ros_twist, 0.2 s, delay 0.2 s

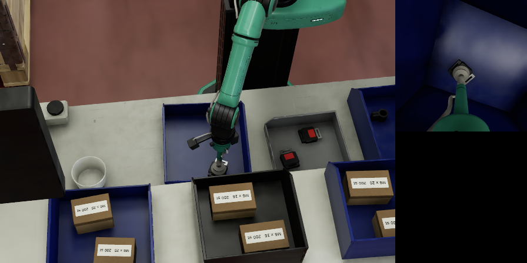R 538 -243 18, 5 -2 -100, -93 -36 -4, 0. Camera 1450 -440 1742, -52 7 -85, 12 99 1

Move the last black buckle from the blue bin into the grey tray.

twist: {linear: {x: -0.004, y: 0.001, z: 0.001}, angular: {x: 0.00, y: 0.00, z: 0.00}}
gripper: {position: 0.000}
